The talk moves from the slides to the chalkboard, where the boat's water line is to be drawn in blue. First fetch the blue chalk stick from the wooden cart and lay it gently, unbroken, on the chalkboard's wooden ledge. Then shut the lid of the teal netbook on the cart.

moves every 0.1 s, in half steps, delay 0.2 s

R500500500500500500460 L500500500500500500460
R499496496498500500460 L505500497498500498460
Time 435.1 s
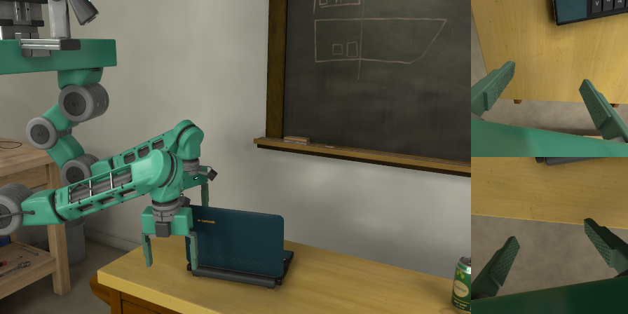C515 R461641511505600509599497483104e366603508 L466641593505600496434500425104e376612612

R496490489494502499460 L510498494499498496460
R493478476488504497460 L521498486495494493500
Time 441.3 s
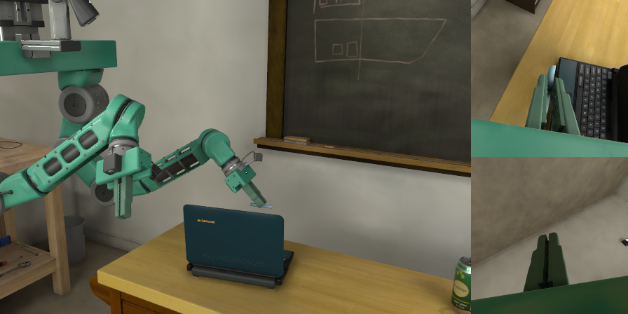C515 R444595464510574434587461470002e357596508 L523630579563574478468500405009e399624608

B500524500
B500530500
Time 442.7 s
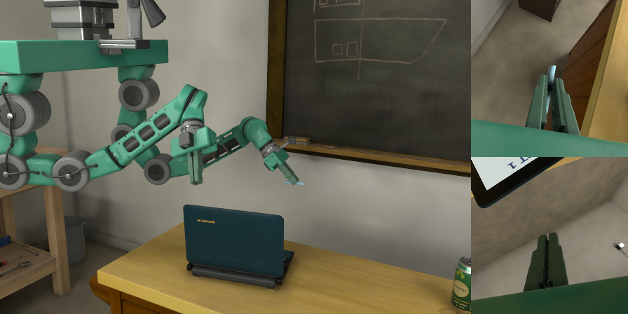C515 R478595522510574434587461470002e388596563 L557630637564574478468500405009e431624663

B500574500
B500574500
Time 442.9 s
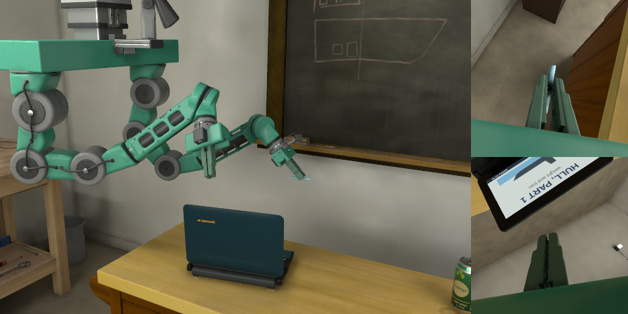C515 R484595532510574434587461471002e396596576 L562630647564574478468500405009e438624676

B500575501
B500576501
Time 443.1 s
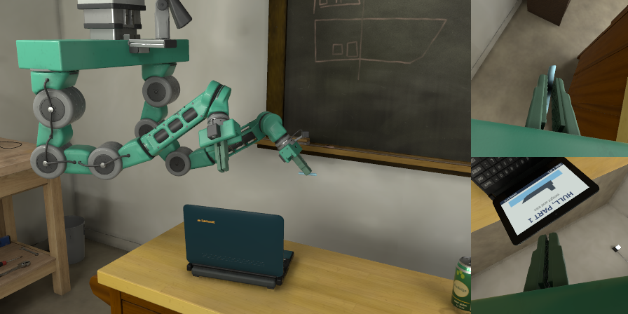C515 R494595549510574434587461471002e404596590 L572630665564574479468500405009e446624690

B500574501
B500573500
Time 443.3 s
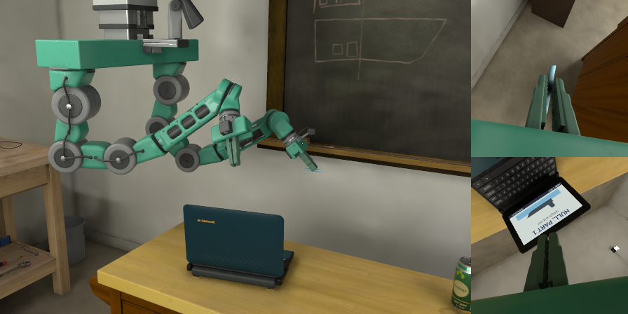C515 R502595564511574434587461471002e412596604 L580630679564574479468500405009e454624704

B500572500
B500570500
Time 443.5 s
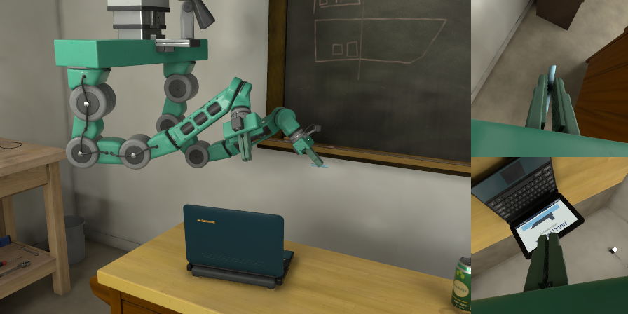C515 R508595574511574434587461471002e420596618 L586630690564574479468500405009e462624718

B500568500
B500565500
